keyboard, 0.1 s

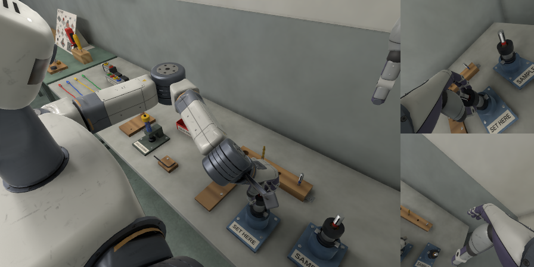R 273 190 308, 0 100 0, 71 0 71, 96, tips 15 -12 123, 21 106 124, 4 106 125, -13 107 122, -28 104 102. L 115 534 340, 0 100 0, -82 0 -57, 35, tips 15 -21 124, 24 -71 125, 7 -70 125, -10 -43 56, -22 -41 51. Camera 674, -6 66 75, 100 8 0

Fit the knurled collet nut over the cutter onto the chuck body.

L> f2 x15
